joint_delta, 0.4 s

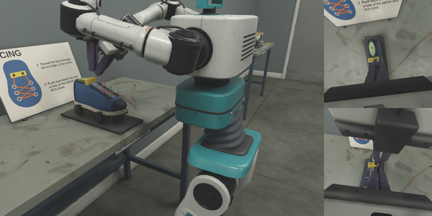R joints 111 2 -100 100 -113 84 -77, 511 62 1056, 67 -1 -74, -3 -100 0, 6. L joints 104 14 -88 70 97 -97 -124, 544 61 1070, 8 0 -100, -2 -100 0, 10. Torso joints 376. Base. Camera -227 812 1301, 46 -81 -37, -86 -50 1

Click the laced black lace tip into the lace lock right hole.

R500500500499500500499494 L502494501484500496490518 B500500500
